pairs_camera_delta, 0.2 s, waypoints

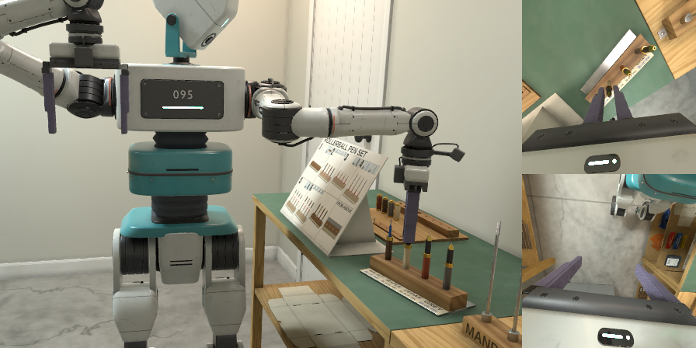R -351 -95 1042, -3 98 21, 98 -1 20, 128. L 337 140 1165, -4 98 20, -22 19 -96, 21. Base. Camera 486, 3 -98 -21

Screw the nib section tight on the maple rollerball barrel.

R: position x=+0 y=+0 z=+0 | L: position x=+0 y=-1 z=+0 rotation rx=+0.0 ry=+0.3 rz=+0.0 grip=-21 | base forward=+0 left=+0 turn_left=+0.0
